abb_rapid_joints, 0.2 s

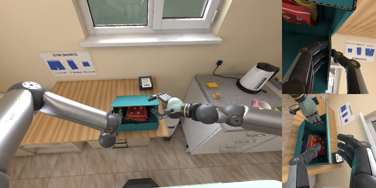R joints 66 75 -95 137 -6 -13 101, 468 -89 304, 52 75 -42, 63 -1 77, 40, tips 0 -29 145, 23 29 146, 0 29 147, -23 28 146. L joints 80 22 -125 116 -73 -90 108, 542 128 166, 91 1 -42, -3 100 -5, 0, tips 0 10 144, 23 -7 146, 0 -6 146, -23 -7 146. Torso joints 884. Base. Camera 132 -6 769, 66 -4 -75, -6 -100 0
T_ROB_R: MoveAbsJ [66.3,75.1,-95.0,137.2,-5.9,-13.3,100.6], vmax, fine, tool0;
T_ROB_R: g_MoveTo 40.3;
T_ROB_R: Set_thumb [0.0,-29.5,144.7];
T_ROB_R: Set_index [23.0,28.6,146.4];
T_ROB_R: Set_middle [0.0,28.5,146.7];
T_ROB_R: Set_ring [-23.0,28.4,146.3];
T_ROB_L: MoveAbsJ [79.7,22.3,-125.0,116.0,-73.0,-89.9,108.4], vmax, fine, tool0;
T_ROB_L: g_MoveTo 0.0;
T_ROB_L: Set_thumb [0.0,9.7,144.2];
T_ROB_L: Set_index [23.0,-6.6,146.3];
T_ROB_L: Set_middle [0.0,-6.5,146.3];
T_ROB_L: Set_ring [-23.0,-6.6,146.3];
Set_torso [884.2];
Set_base [0.0,0.0,0.0];

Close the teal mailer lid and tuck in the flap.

T_ROB_R: MoveAbsJ [66.0,69.7,-94.3,137.3,-6.9,-20.8,102.0], vmax, fine, tool0;
T_ROB_R: g_MoveTo 39.7;
T_ROB_R: Set_thumb [0.0,-30.5,144.7];
T_ROB_R: Set_index [23.0,27.6,146.4];
T_ROB_R: Set_middle [0.0,27.9,146.7];
T_ROB_R: Set_ring [-23.0,27.5,146.3];
T_ROB_L: MoveAbsJ [79.6,22.4,-124.9,116.0,-73.1,-89.9,108.2], vmax, fine, tool0;
T_ROB_L: Set_thumb [0.0,-0.1,139.4];
T_ROB_L: Set_index [23.0,-2.6,144.6];
T_ROB_L: Set_middle [0.0,-2.6,144.9];
T_ROB_L: Set_ring [-23.0,-3.4,145.2];
Set_base [-0.1,0.0,0.0];
